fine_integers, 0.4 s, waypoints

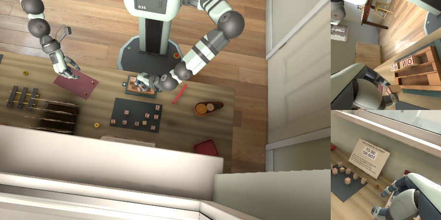R 495 -242 177, -4 53 -85, 99 13 4, 12, tips 13 22 104, 13 57 105, 5 36 62, -8 34 55. L 474 11 78, 30 -33 -90, 70 71 -3, 5, tips 13 -27 104, 13 -52 105, 6 -37 53, -9 -36 47. Base. Camera 857 101 1026, -30 4 -95, -14 99 8
49474,-24165,17718,-17636,-20437,-5453,1235,1289,2157,10431,1326,5699,10533,543,3606,6204,-825,3390,5520,47442,1126,7812,10231,25161,-2734,507,1272,-2687,10413,1286,-5229,10508,566,-3680,5331,-863,-3588,4727,0,0,0

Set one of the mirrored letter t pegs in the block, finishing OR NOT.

49479,-24166,17716,-17636,-20438,-5454,1215,1310,2123,10432,1325,5644,10526,538,3632,6175,-826,3382,5507,44918,3421,7778,14860,23124,-3793,0,1365,-3745,10115,1399,-4280,10212,557,-3679,5398,-860,-3551,4801,1,9,-2
